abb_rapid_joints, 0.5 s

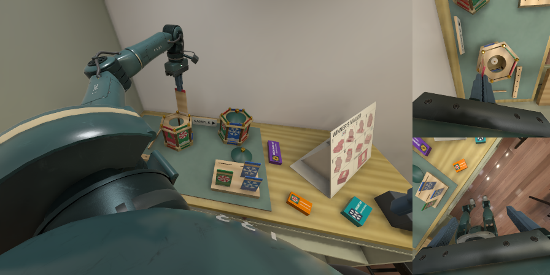R joints 119 41 -88 119 -60 97 -99, 329 -126 398, 0 0 -100, 0 -100 0, 110. L joints 98 76 -85 60 -95 102 95, 421 627 303, -1 1 -100, -93 -37 0, 2. Torso joints 481. Base. Head 48 44. Camera 84 61 593, 48 54 -69, 74 -67 0
T_ROB_R: MoveAbsJ [119.5,40.6,-88.0,119.3,-59.9,97.1,-99.0], vmax, fine, tool0;
T_ROB_R: g_MoveTo 110.0;
T_ROB_L: MoveAbsJ [97.6,75.5,-84.7,59.7,-95.3,102.0,95.1], vmax, fine, tool0;
T_ROB_L: g_MoveTo 1.6;
Set_torso [481.1];
Set_base [0.0,0.0,0.0];
Set_head [48.0,43.9];

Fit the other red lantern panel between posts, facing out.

T_ROB_L: MoveAbsJ [94.6,76.2,-85.3,60.5,-94.1,98.7,95.4], vmax, fine, tool0;
T_ROB_L: g_MoveTo 0.0;
Set_base [0.0,-0.1,0.0];
